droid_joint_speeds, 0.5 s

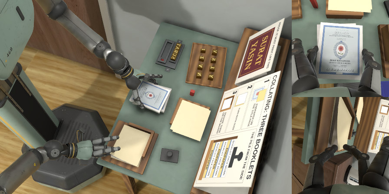R joints 37 49 -120 104 55 -28 52, 434 -158 58, 79 34 -51, 46 20 86, 13, tips 0 -16 145, 23 102 129, 0 15 146, -23 102 129. L joints -7 19 -26 102 1 -51 112, 518 145 47, 61 -11 -79, -18 -98 0, 115, tips 0 68 146, 23 -97 134, 0 -65 148, -23 -97 134. Torso joints 907. Base. Camera 738 -511 1413, -15 42 -90, 96 27 -4

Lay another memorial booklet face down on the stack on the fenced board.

[-0.05, 0.11, -0.03, 0.10, 0.09, 0.07, -0.08, 0.84, 0.000, -0.005, -0.001, 0.000, 0.000, 0.000, 0.000, 0.004, -0.001, 0.000, 0.000, 0.000, 0.00, 0.00, 0.00, 0.00, 0.00, 0.00, 0.00, 0.21, 0.000, -0.002, -0.001, 0.000, 0.013, 0.009, 0.000, 0.002, -0.002, 0.000, 0.013, 0.009, 0.000, 0.000, 0.000, 0.000]
